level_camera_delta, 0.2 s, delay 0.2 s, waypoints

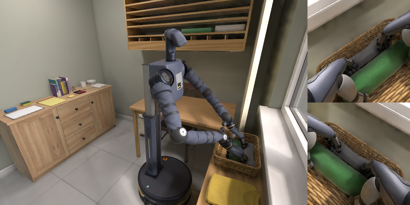R 515 754 809, 11 98 18, 94 -5 -33, 71, tips 15 4 124, 21 90 126, 4 90 125, -12 91 122, -28 92 108. L 583 753 929, -9 98 -19, -78 5 63, 72, tips 15 -3 125, 21 -90 125, 3 -90 126, -13 -90 122, -27 -92 108. Base. Camera 788, -1 39 92, 100 3 0

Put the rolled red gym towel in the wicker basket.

R501502498499500499501t500500500i500500500m500501500r500500500l500500500 L501501499500500501499t500500500i500500500m500500500r500500500l500500500
